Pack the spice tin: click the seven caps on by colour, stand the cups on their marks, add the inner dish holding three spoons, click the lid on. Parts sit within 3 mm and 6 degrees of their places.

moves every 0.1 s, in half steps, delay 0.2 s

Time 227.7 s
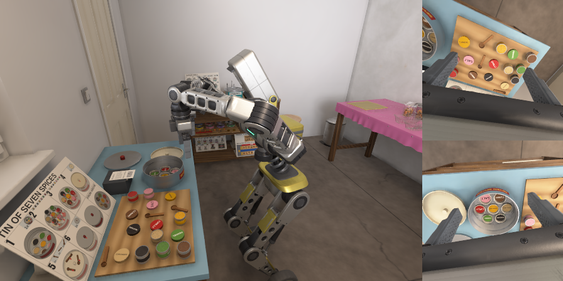C526 R472613509500600500530500405110e487571578 L474602436500600500530500405110e537560404

hold
B500500496
B500500487
B500500475
B500500463
R500500503 L500500503 B500500451
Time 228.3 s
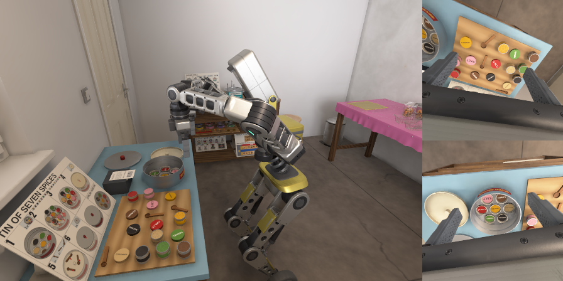C526 R473613513500600500527500404110e490571582 L472602440500600500527500404110e534560405

B500500442
B500500435
L498500501 B500500430
B500500426
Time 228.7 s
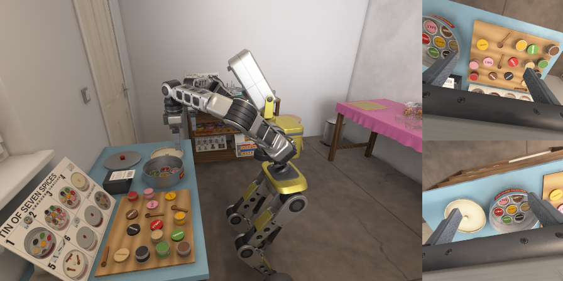C526 R476613528500600500512500401110e501571591 L464602455500600500512500401110e523560411

B500500425
R501500502 B500500426
B500500430
B500500435
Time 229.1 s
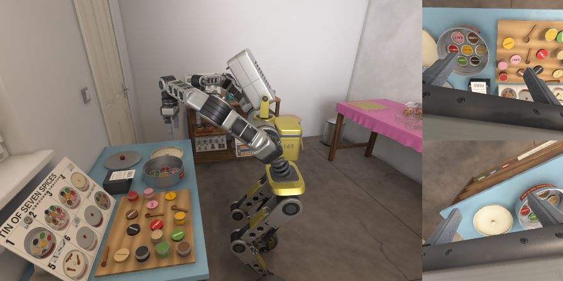C526 R484613549500600500490500401110e523571605 L457602481500600500490500401110e504560424

B500500443
R499500498 B500500452
B500500463
L500500497 B500500474
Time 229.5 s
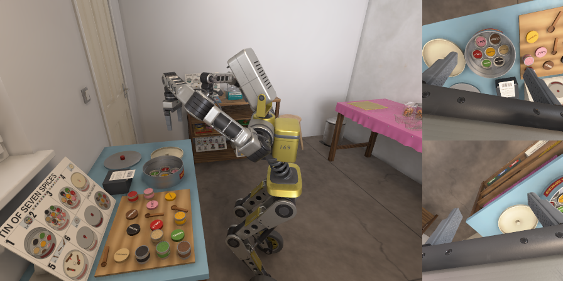C526 R496613565500600500471500404110e546571613 L456602504500600500471500404110e490560439

R499500498 B500500487
B505500496
L499500498 B518500497
R497502500 B534500494
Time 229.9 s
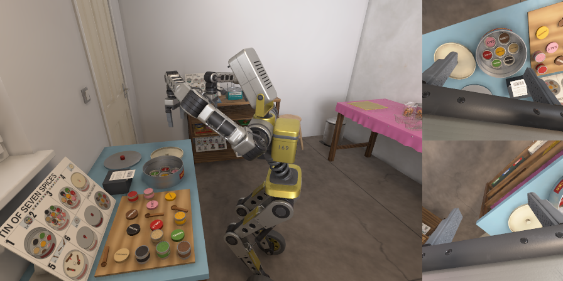C526 R500613570500600500464500407110e554571615 L456602511500600500465500406110e485560447

B543500492
B542500492
B531500494
B514500497
